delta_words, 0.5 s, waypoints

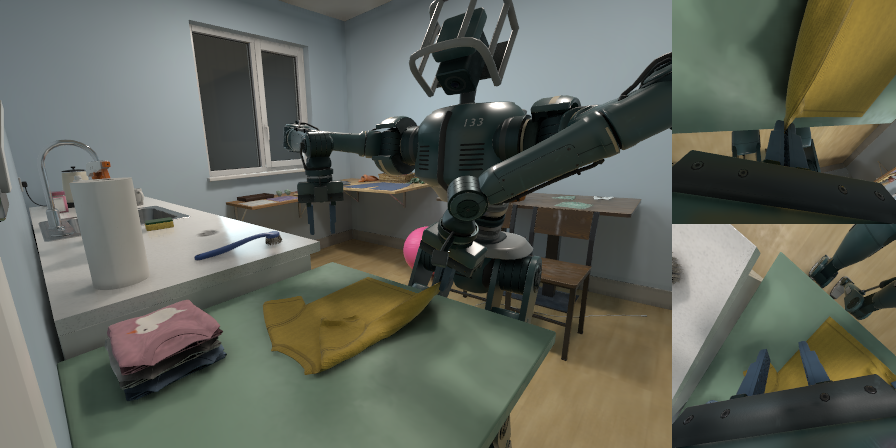R -44 199 809, 0 100 1, 100 0 7, 41. L 207 284 634, -5 91 41, -65 -34 68, 3. Base. Camera 1182, -1 23 97, 100 5 0

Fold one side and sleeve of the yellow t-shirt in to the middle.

R left 1 L left 6 away 16 tipnear 12 tipright 12 open 2 B500500500
